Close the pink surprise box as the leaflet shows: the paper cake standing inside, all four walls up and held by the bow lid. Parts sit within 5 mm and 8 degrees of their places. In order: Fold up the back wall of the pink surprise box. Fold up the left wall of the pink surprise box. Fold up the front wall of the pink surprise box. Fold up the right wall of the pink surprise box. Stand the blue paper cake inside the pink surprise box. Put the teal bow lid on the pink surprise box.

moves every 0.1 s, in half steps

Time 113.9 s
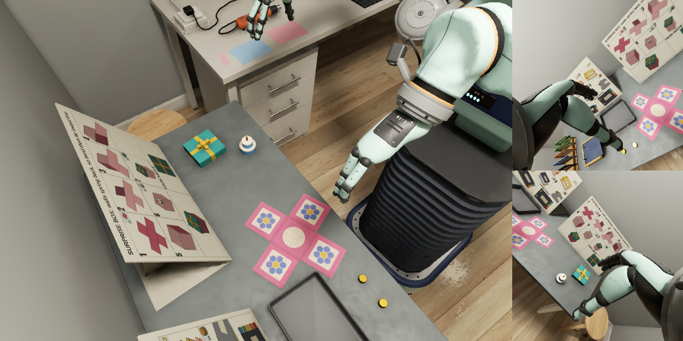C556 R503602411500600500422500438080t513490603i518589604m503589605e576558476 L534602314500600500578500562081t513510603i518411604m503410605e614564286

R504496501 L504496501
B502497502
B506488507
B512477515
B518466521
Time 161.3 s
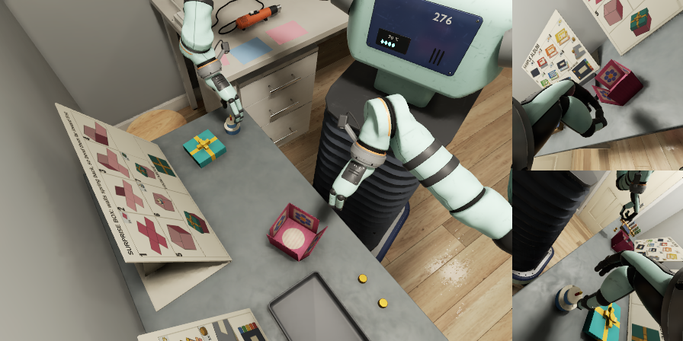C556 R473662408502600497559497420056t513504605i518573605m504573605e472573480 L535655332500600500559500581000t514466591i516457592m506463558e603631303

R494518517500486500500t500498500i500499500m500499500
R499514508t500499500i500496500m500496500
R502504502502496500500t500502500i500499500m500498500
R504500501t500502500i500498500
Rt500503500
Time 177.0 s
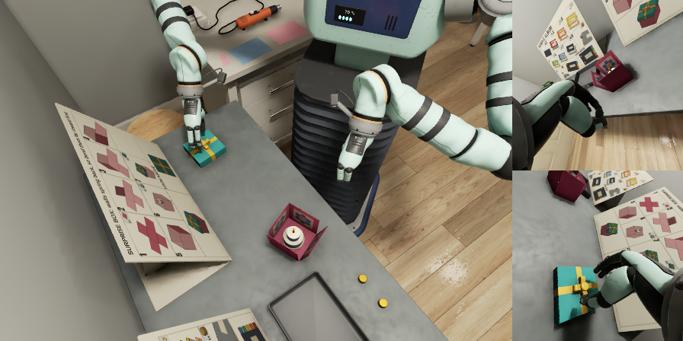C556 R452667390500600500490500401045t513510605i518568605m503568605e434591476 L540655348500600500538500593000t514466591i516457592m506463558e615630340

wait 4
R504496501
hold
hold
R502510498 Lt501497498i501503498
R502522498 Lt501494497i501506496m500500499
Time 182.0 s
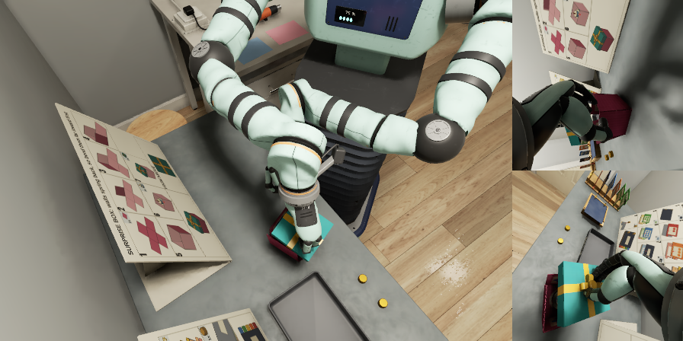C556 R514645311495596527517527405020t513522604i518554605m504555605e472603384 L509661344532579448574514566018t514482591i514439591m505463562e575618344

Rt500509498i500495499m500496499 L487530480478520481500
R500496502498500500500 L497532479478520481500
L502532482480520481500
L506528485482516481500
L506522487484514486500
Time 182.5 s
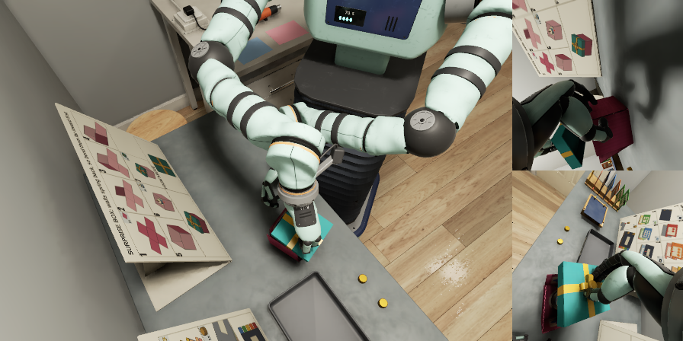C556 R514645311496596526517527405020t513522605i518554605m504555606e472603384 L507671338534558426587510547018t514482591i514439591m505463562e570615345

L503514492489510490500
L502506498495504495500
Le494492501
hold
hold
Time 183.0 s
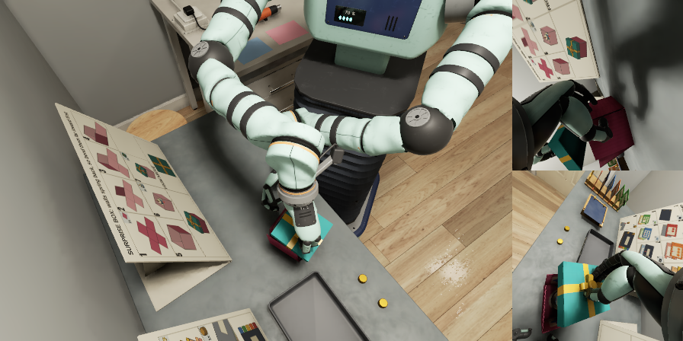C556 R514645311496596526517527405020t513522605i518554605m504555606e472603384 L507672337533554422589509544018t514482591i514439591m505463562e569614346

hold
hold
R504506501500496500500 L503498496
R504516501500492500500 L504500488
R502522502500492500500 L504500484
R502524502 L504502482
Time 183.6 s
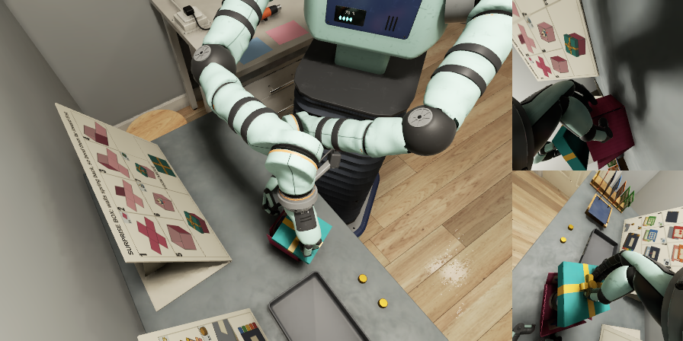C556 R515650311495596526522527406020t513522605i518554605m504555606e473605384 L508673334533554422589509544018t514482591i514439591m505463562e570614345

R502522502500498500500 L506502485
R502518502 L506500489
R502508502 L503498494
R502502502
R499498508
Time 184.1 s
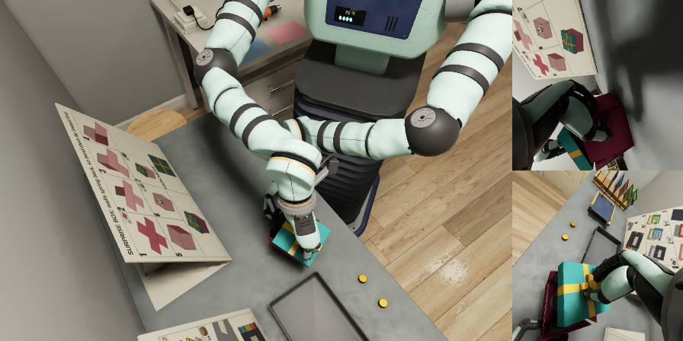C556 R515654311495596526523527406020t513522605i518554605m504555606e473608385 L508674331533554422589509544018t514482591i514439591m505463562e571613344

R496496514 L502498500
R496496518
R493498519
R493496521
R495496522 L500496502
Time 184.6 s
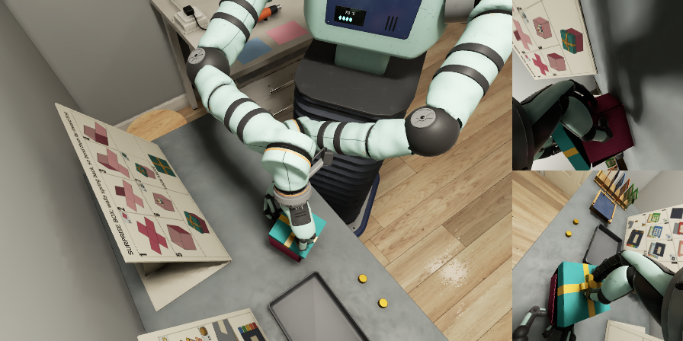C556 R513654316495596526523526406020t513522605i518554605m504555606e469609387 L508674331533554422589509544018t514482591i514439591m505463562e571613344

R496496518
R496496514
R497496510
hold
R501500508490502499500
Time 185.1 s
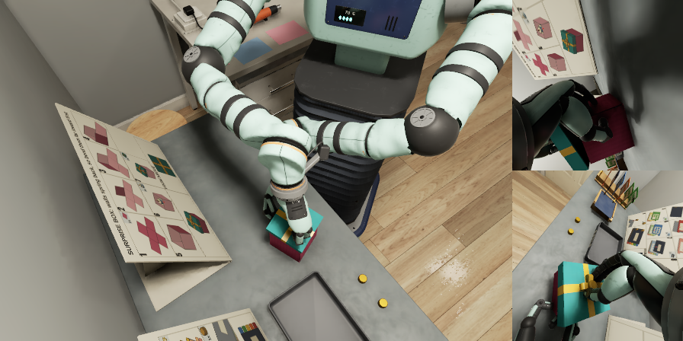C556 R512654318495597525522525406020t513522605i518554605m504555606e466609389 L508674331533554422589509544018t514482591i514439591m505463562e570613344

R502502512478502495500
R500504516473502494500
R500506518473502494500
R500508514478502497500
R501508506484500498500t502509498
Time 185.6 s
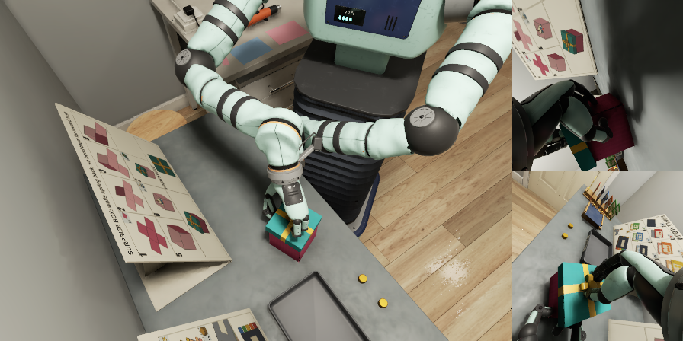C556 R511656321499600502521502402020t513522605i518554605m504555606e459617399 L508674331533554422589509544018t514482591i514439591m505463562e570613344

R502506500 L501498508
R502506498 L500496518
R502510500 L498490530
R502510502 L495484538
R504506503 L494474544e489502509
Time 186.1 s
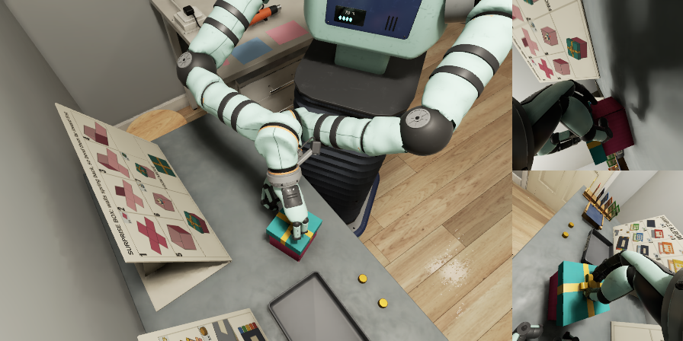C556 R511659321499600500522501402020t514522605i518554605m504555606e459619400 L507672338533554423589509544018t514482591i514439591m505463562e569615346

R504502501 L494464546
R502500500 L495462540500500500500
Rt500510498 L498466532
L499478520
L501490508
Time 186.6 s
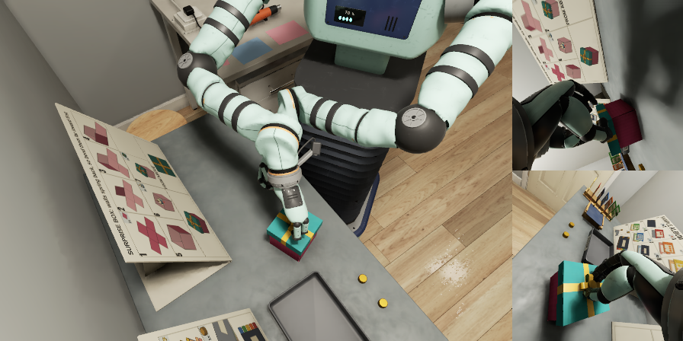C556 R512660321499600500522501402020t514522605i518554605m504555605e460620400 L506664347533554423589509544018t514482591i514439591m505463562e568616348

L502496502
hold
Rt499512497i500494498
Rt500513496i500493498m500495498
Rt500510498i500494499m500496499
Rt500503500i500498500m500499500
Rt500499500i500501500m500501500
Rt500499500i500502500m500502500
Rt500498500i500502500m500502500
Rt500498500i500503500m500503500
Rt500494500i500506500m500507500
Rt499495500i500506500m500505500
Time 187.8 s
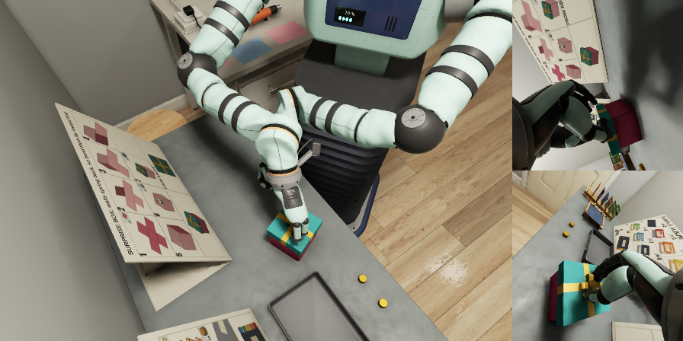C556 R511660321499600500522501402028t514518605i518558605m504559606e460620400 L506664346533554423589509544018t514482591i514439591m505463562e568617348

Rt499497500
Rt499500500m499501500
R502494502
R502480502
R501462504
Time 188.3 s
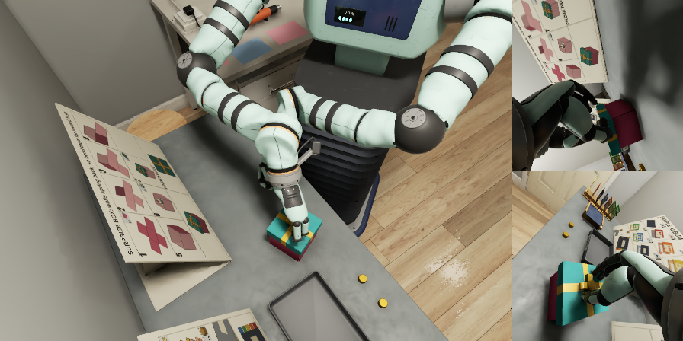C556 R511658321499600500522500402034t513516605i518563605m503563606e459619400 L506664346533554423589509544018t514482591i514439591m505463562e568617348

R500446516
R498434530
R497434540 L502496502
R496440542
R498458530
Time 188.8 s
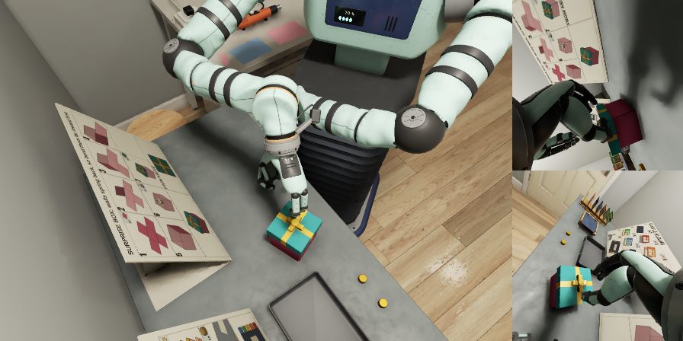C556 R511642329499600500522500402034t513516605i518563605m503563606e453611402 L505664347533554423589509544018t514482591i514439591m505463562e568617348

R500478516
hold
hold
R502498500500500500500
hold
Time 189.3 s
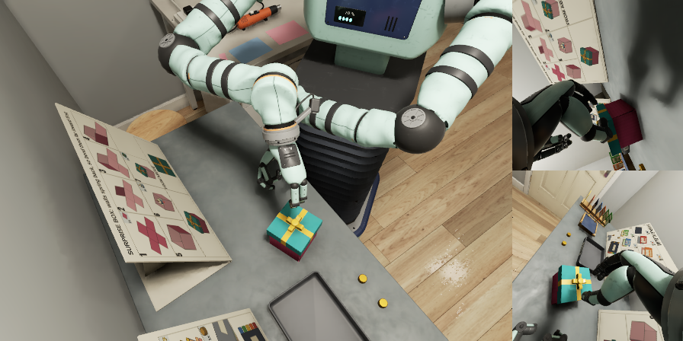C556 R510640330499600500522500402034t513516605i518563605m503563606e451610402 L505664346533554423589509544018t514482591i514439591m505463562e568617348

R502496502
hold
hold
hold
hold
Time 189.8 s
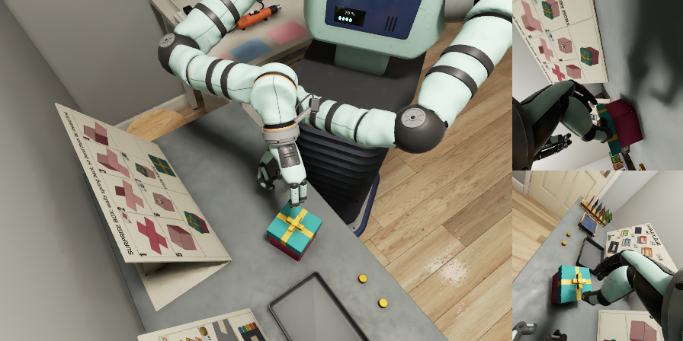C556 R510640330499600500522500402034t513516605i518563605m503563606e451610402 L505664347533554423589509544018t514482591i514439591m505463562e568617348

done
